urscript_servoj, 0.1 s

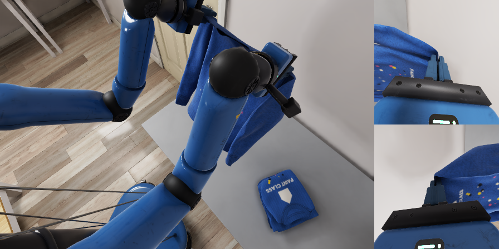R joints -12 43 112 -9 -101 -84, 698 -124 584, 80 0 -60, -60 1 -80, 3. L joints -11 42 113 -9 -101 -85, 697 134 584, 80 0 -60, 60 0 80, 7. Torso joints 830. Base. Camera 352 -263 985, 21 39 -90, 78 -62 -9
servoj([-0.2055, 0.7422, 1.9470, -0.1642, -1.7703, -1.4722]) # right
rq_move(248) # right
servoj([-0.1872, 0.7313, 1.9650, -0.1547, -1.7659, -1.4848]) # left
rq_move(237) # left
set_torso([0.830])
set_base([0.000, 0.000, 0.0000])

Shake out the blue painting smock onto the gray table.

servoj([-0.2204, 0.5765, 2.0373, -0.1602, -1.8440, -1.4530]) # right
rq_move(251) # right
servoj([-0.1990, 0.5707, 2.0498, -0.1443, -1.8444, -1.4610]) # left
rq_move(239) # left
